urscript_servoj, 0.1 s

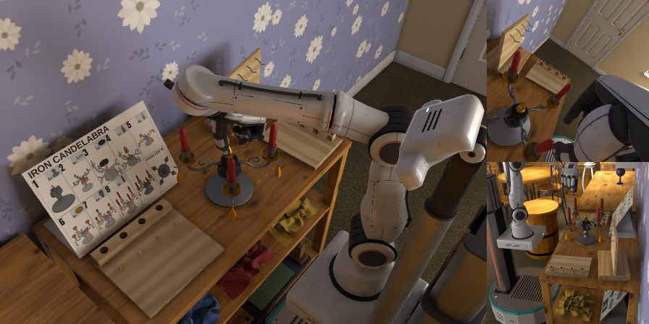R joints -29 -1 89 -89 143 61, 460 85 335, 1 0 -100, -8 -100 0, 21, tips 22 37 177, 22 97 178, 9 62 105, -14 57 94, -31 56 84. Torso joints 381. Base. Camera -103 727 1154, 44 -53 -72, -76 -65 1
servoj([-0.5122, -0.0142, 1.5555, -1.5463, 2.4969, 1.0717])
rq_move(215)
set_thumb([0.022, 0.037, 0.177])
set_index([0.022, 0.097, 0.178])
set_middle([0.009, 0.062, 0.105])
set_ring([-0.014, 0.057, 0.094])
set_little([-0.031, 0.056, 0.084])
set_torso([0.381])
set_base([0.000, 0.000, 0.0000])

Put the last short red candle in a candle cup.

servoj([-0.4602, -0.0551, 1.5628, -1.5785, 2.5161, 0.9844])
rq_move(216)
set_index([0.021, 0.096, 0.178])
set_little([-0.030, 0.056, 0.084])
